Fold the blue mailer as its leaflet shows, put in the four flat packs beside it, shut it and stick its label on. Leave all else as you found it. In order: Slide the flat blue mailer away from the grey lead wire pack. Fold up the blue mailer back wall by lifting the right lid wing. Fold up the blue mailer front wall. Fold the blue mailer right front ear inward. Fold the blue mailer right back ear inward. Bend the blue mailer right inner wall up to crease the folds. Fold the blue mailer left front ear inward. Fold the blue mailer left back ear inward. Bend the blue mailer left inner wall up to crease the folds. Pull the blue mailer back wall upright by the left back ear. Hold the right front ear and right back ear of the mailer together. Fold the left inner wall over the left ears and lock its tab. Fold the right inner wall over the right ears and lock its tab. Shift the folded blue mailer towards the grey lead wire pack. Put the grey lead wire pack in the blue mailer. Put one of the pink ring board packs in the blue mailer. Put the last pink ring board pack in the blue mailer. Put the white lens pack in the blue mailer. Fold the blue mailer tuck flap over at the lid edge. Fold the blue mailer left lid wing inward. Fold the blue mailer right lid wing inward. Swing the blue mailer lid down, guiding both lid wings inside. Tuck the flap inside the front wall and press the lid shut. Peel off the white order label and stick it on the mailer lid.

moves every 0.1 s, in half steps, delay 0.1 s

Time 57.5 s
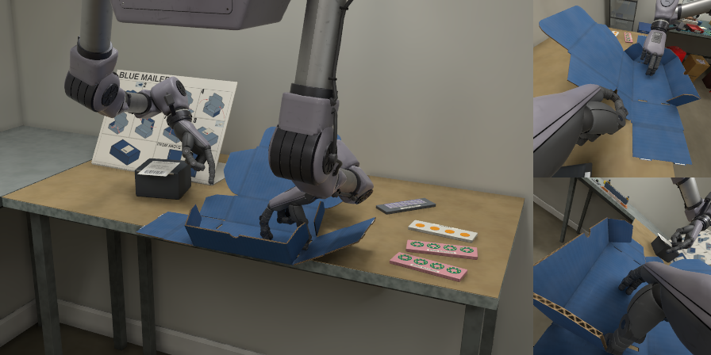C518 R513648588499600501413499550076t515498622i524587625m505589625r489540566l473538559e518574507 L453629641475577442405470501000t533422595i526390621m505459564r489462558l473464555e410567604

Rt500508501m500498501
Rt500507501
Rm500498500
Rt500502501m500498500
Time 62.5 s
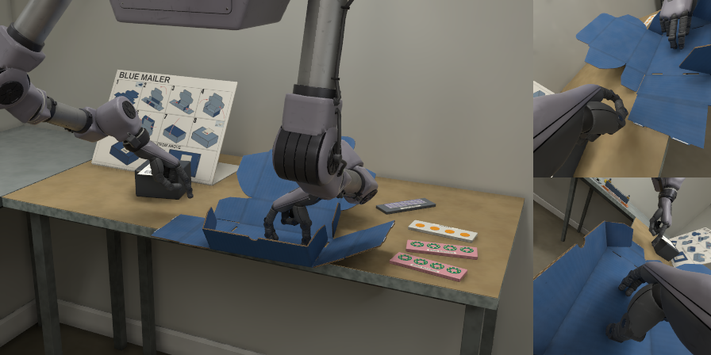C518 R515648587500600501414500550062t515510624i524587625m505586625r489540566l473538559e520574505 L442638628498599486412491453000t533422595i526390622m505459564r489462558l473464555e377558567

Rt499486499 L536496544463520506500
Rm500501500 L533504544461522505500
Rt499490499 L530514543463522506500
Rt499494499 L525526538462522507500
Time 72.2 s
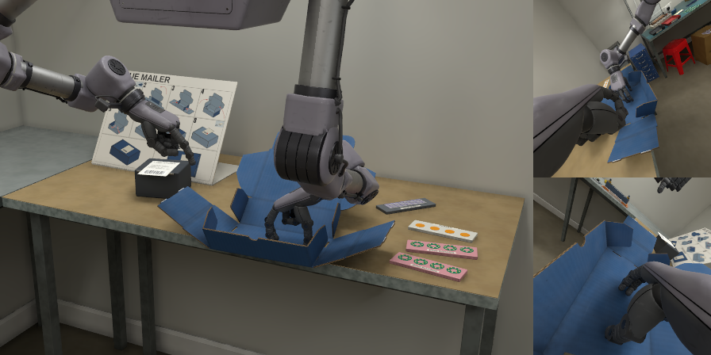C518 R516648587500600501414499550065t515507624i524587625m505587625r489540566l473538559e520574505 L447609602513599496402513516000t533422595i527389621m505459564r489462558l473464555e360540565

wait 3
L501500498
Rm500499500
hold
hold
Lt500501501
Lt499512513i500501501m500502509r500500501
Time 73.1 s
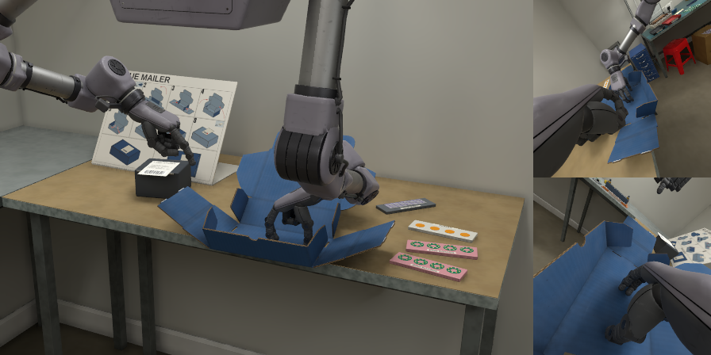C518 R516648587500600501414499550065t515507624i524587625m505587625r489540566l473538559e520574505 L448609602513599497402513516000t533422595i526390621m505459564r489462558l473464555e360540564

Lt495540529i500503502m500495534r500500502
Lt489568530i500504502m500469555r500499505l500500502
L501500498t486570518i500504502m500435551l500499504
Lt487556502m500439529r500499504
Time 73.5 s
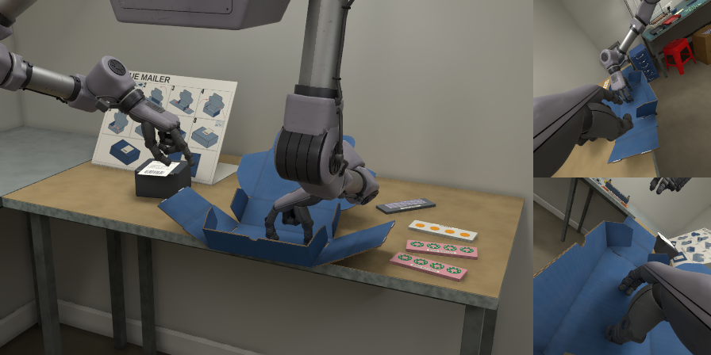C518 R516648587500600501414499550065t515507624i524587625m505587625r489540566l473538559e520574505 L448609602513599497402513516016t529455621i526392623m505457597r489462560l473464555e360540564

Lt492532496r500498504l500499503
Lm500486499
hold
Rm500498500
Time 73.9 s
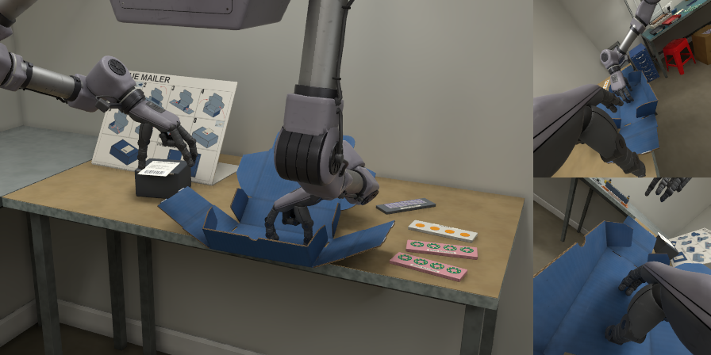C518 R516648587500600501414499550065t515507624i524587625m505587625r489540566l473538559e520574505 L448609602513599497402513516096t516511623i526394624m505396626r489460566l473463559e360540564

Lt499500500
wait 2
L511502506497502501500i500504501
L524506515494506503500t500496501i499507501m500504500
L540510523491510504500t500493501i499510501m500507500
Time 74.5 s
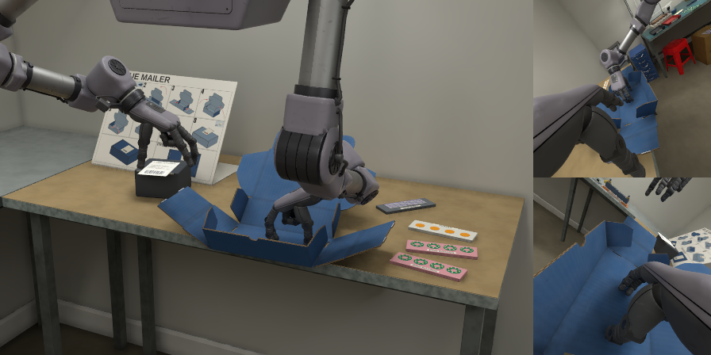C518 R516648587500600501414499550065t515507624i524587625m505587625r489540566l473538559e520574505 L448609602513599496402513516096t515512623i526394624m505394625r489460566l473463560e361541564

Rm500499501 L549514528488512505500t500490501i499510500m500510500
L553514532486512506500t500489500i499510500m500511500
L557514534485512508500t500489500i499510500m500511500
L555512533485512508500t500489500i499511500m500511500
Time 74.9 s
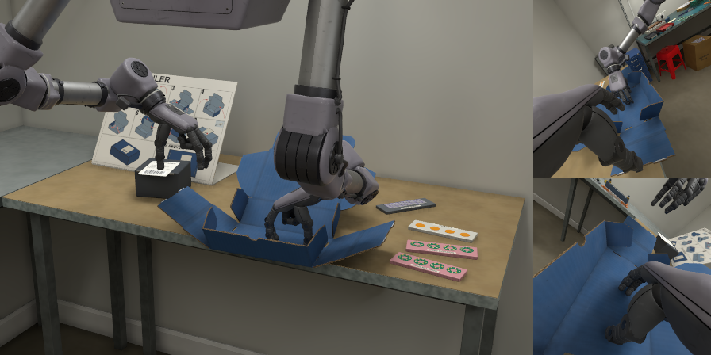C518 R516648587500600501414499550065t515507624i524587625m505587625r489540566l473538559e520574505 L457611608508599487403511523081t515502624i525408625m505404625r489460566l473463560e377558566

L555514533486512506500t500489500i499511500m500511500
L553514532486514506500t500489500i499511500m500511500
L554514531487514507500t500489500i500505500m500512500
L558514532487512507500t500491500i500505500m500505500
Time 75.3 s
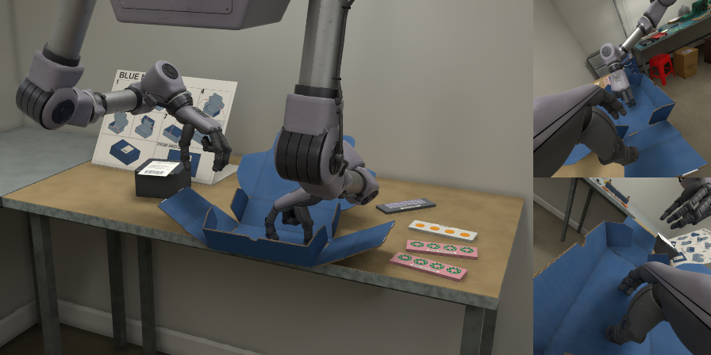C518 R516648587500600501414499550065t515507624i524587625m505587625r489540566l473538559e520574505 L468614614502597477405509530054t515489624i523421625m505418625r489460566l473463560e398570574

L555514533487512507500t500497500m500505500
L553514532486512506500t500497500i500503500
L552512530486512506500i500502500m500503500r500500499
L543510525488510505500t500489498i500506499m500507498r500500497l500499498
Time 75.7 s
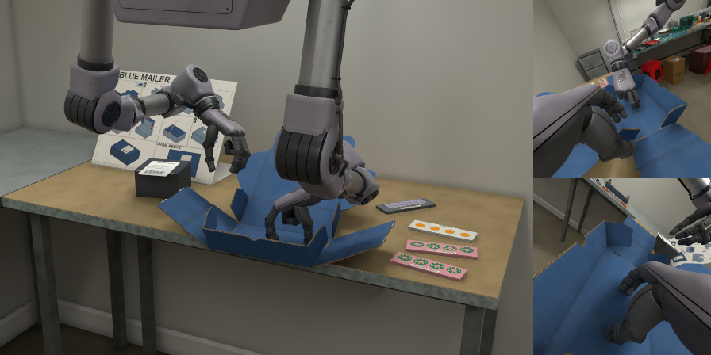C518 R516648587499600501414499550065t515507624i524587625m505587625r489540566l473538559e520574505 L479617621495594467408508538041t515481624i523426625m505425625r489460566l473463560e417574584

L534510518494508503500t500499500i500502500m500502500r500501500l500499500
L515514506496504503500t500499500i500502500m500501500r500500501
Rm500499500 L503518495i500499500l500500501
Rt500498501 L497524489
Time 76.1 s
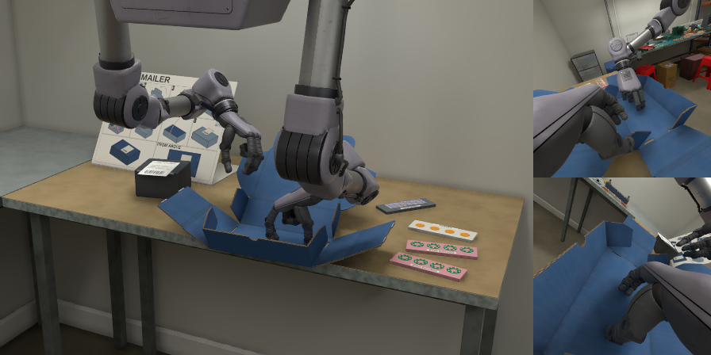C518 R516648587499600501414499550065t515507624i524587625m505587626r489540566l473538559e520574505 L486619625490592462410508543033t515477624i523429625m505429625r489460566l473462559e428574591

L498530486i500499500
L498534486
L497534485
L495534484
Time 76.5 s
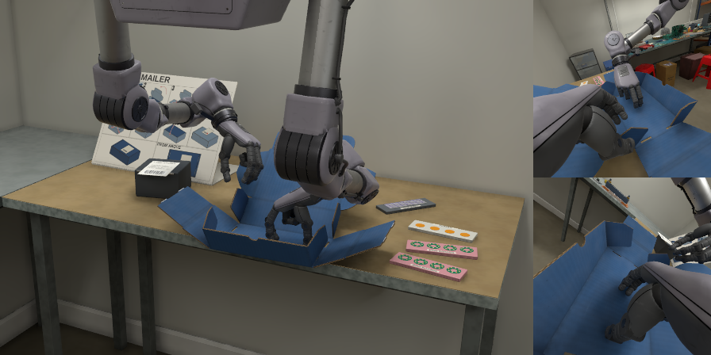C518 R516648587500600501414500550065t515508625i524587625m505587625r489540566l473538559e520574505 L485625623490592462410508543034t515477624i523429625m505429625r489460566l473462559e428574590

L497532485
Rt500497499 L498526487
L499518493t500499500i500501500m500501500
L500510496t500496500i500504500m500505500
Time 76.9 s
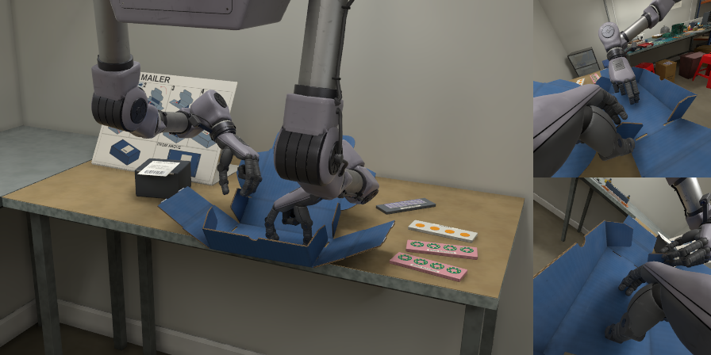C518 R516648587500600501414500550065t515508625i524587625m505587625r489540566l473538559e520574505 L485631620490592462410508543034t515477624i523429625m505429625r489460566l473462559e428574588

L499504497
Lt500496500i500504500m500505500
Lt500497500i500504500m500505500
Lt500497500i500504500m500505500
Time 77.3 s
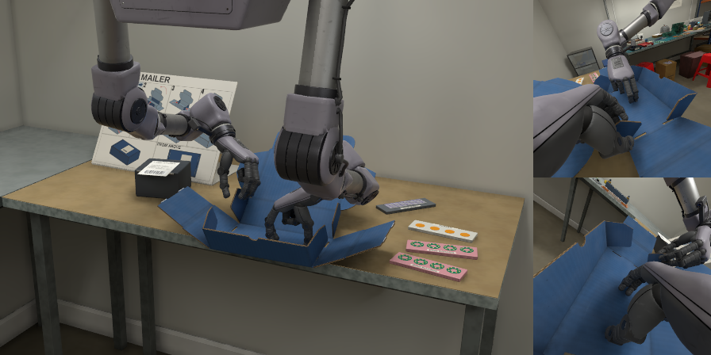C518 R516648587500600501414499550065t515507624i524587625m505587625r489540566l473538559e520574505 L484633619490592462410508543026t515474624i522432625m505434625r489460566l473462559e428574587

Lt500497500i500505500m500505500
Lt500496500i500505500m500505500
Li500505500m500505500
Lt500496500i500505500m500505500
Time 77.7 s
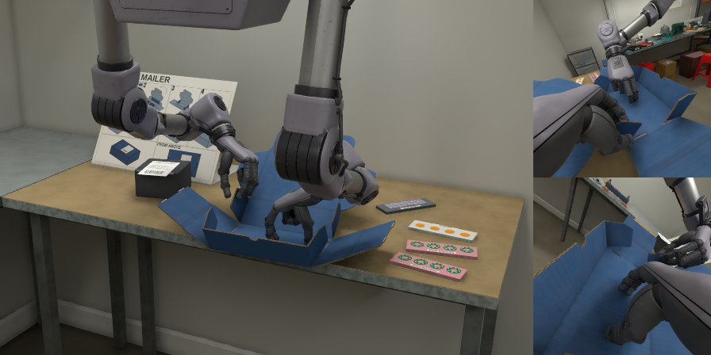C518 R516648587500600501414499550065t515507624i524587625m505587625r489540566l473538559e520574505 L484633619490592462410508543017t515470624i522438625m505439625r489460566l473462559e427574587

Lt500496500i500505500m500505500
Lt500496500i500505500m500505500
Lt500496500i500505500m500505500
Rt500498501 Lt500496500i500505500m500504500
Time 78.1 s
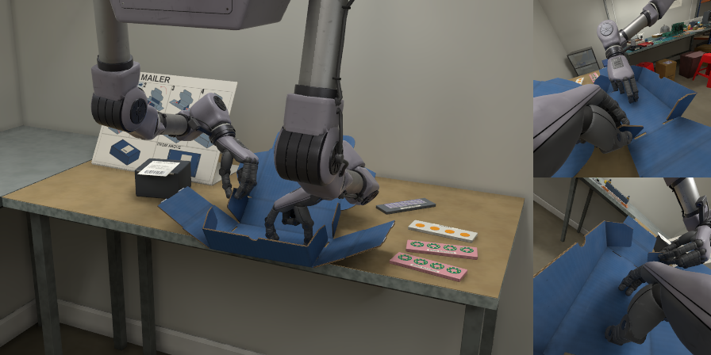C518 R516648587500600501414499550065t515507624i524587625m505587625r489540566l473538559e520574505 L484633619490592462410508543006t515466624i521444625m505445625r489460566l473462559e427574587

Lt500496500i500504500m500501500
Lt500495498i500502499m500503498r500500499
Lt501486495i500506497m500508496r500500497l500500498
Lt502478491i499510495m500512493
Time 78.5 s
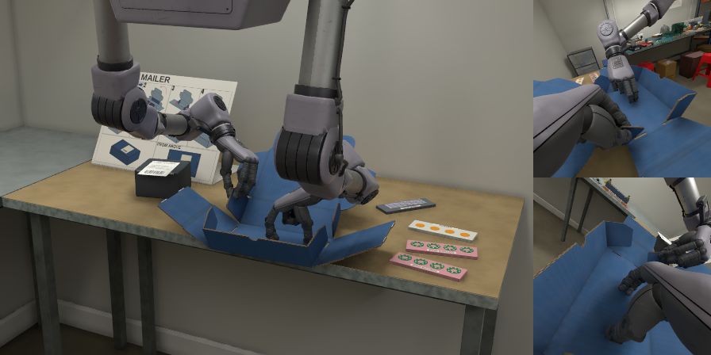C518 R516648587500600501414499550065t515507625i524587625m505587625r489540566l473538559e520574505 L484632619490592462410508543001t515464625i521448626m505447626r489460566l473462559e427574587

L503500499502500501500t503477490i499511495m500513493r500500497l500500497
L509500496504492509500t503477490i499511495m500514492r500500497
Rt500497500 L517502493507484517500l500500498
L525504491509478525500r500500497l500500498
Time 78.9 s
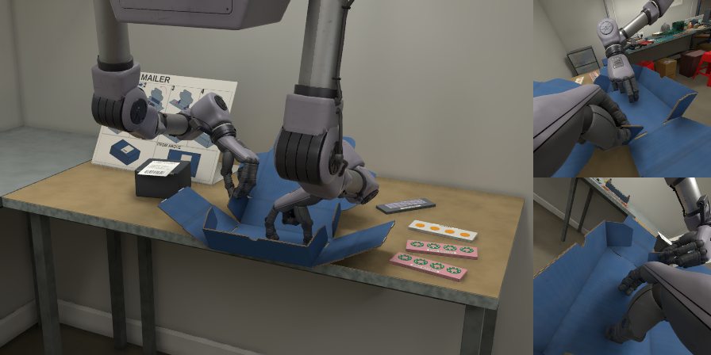C518 R516648587500600501414500550065t515507625i524587625m505587625r489540566l473538559e520574505 L485633619489592463409506541000t515461624i521449625m505448625r489460562l473462557e428575587

L528504490511474531500r500500497l500500498
L531506489513472532500
Rt500497499 L526506489512474529500m500513493r500499497l500499498
L514506482508480515500
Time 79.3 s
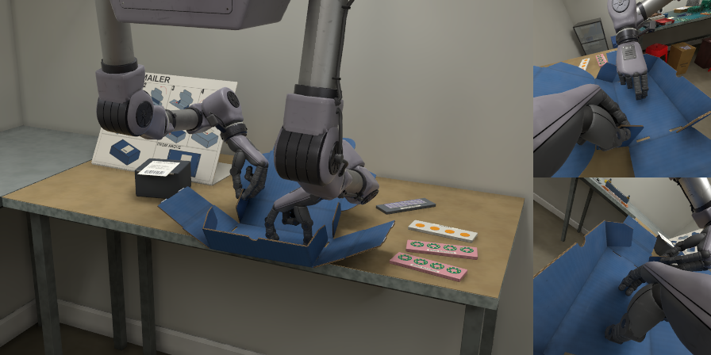C518 R516648587500600501414500550065t515507625i524587625m505587625r489540566l473538559e520574505 L490633618477591467404485525000t515461623i521449625m505449625r489460559l473462554e432576580

L497504476507486499500
Rt500496500 L485506468520494488500r500499499l500499498
L485506463536498483500
L486510459543500482500
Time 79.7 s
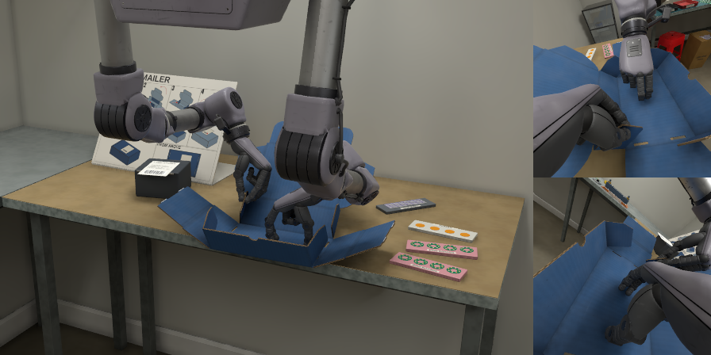C518 R516648587499600501414499550065t515506624i524587625m505586625r489540566l473538559e520574505 L491634614477593472403480513000t515461624i521449625m505449625r488458557l472461553e431576571

L486512461543500482500
Rm500500501 L487514464545500483500
Rt500497501 L487518464545500483500
Rt500498501 L488520467543500482500
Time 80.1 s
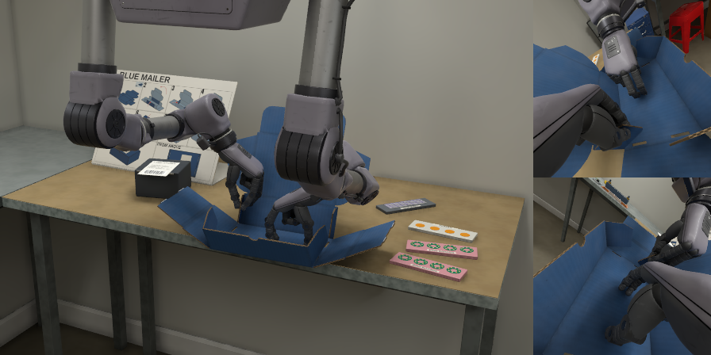C518 R516648587499600501413499550065t515506624i524587625m505586625r489540566l473538559e520574505 L489636609490599503401490508000t515461624i521449625m505449625r488458556l472460551e423573549

L489522469542500484500
L491516477528500490500
hold
hold
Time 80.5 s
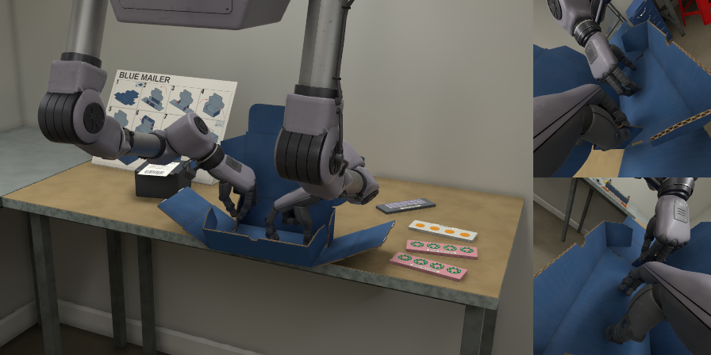C518 R516648586500600501413499550065t515507625i524587625m505587626r489540566l473538559e520574505 L487639604500595530400498506000t515461624i521449625m505449625r488458556l472460551e419567534

Rm500501500
hold
Lt504477490r500499499
Rt500497499
L500504496
R501510494 L498504495
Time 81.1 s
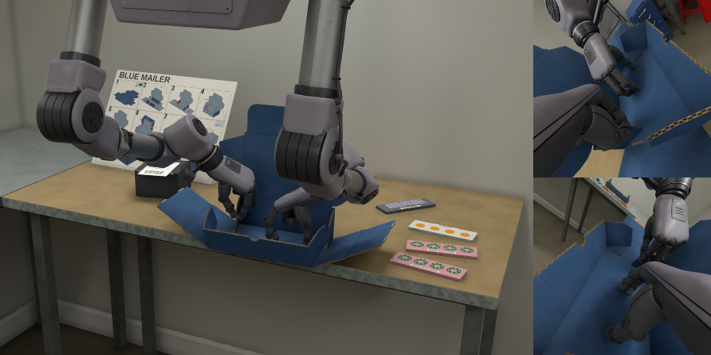C518 R516648587500600501414500550065t515507625i524587625m505587625r489540566l473538559e520574505 L487639604500595530400498506000t515461624i521449625m505449625r488457556l472460551e419567533

R502496492 L498504495
R500478491t500501500i500498500m500498500
R502456492502500505500t500508501i499494500m500494500
R503440495503500508500t500512501i499491500m500491500
